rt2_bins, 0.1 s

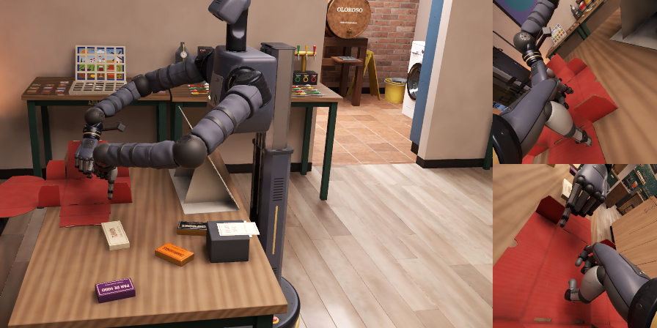R 547 -104 44, 5 0 -100, 33 95 1, 18, tips 17 23 107, 17 68 108, 6 44 74, -10 40 66, -21 39 59. L 498 43 65, 1 -24 -97, 13 96 -24, 71, tips 15 13 123, 15 -102 125, 6 -44 74, -10 -41 66, -21 -39 60. Base. Camera 679 1772 790, -34 -87 -35, -94 35 5

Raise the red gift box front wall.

0 115 119 140 127 123 135 212 129 130 128 128 128 128 128 128 128 128 128 128 128 128 128 138 116 127 136 128 132 67 128 128 128 128 128 128 128 128 128 128 128 128 128 128 128 128 128 128
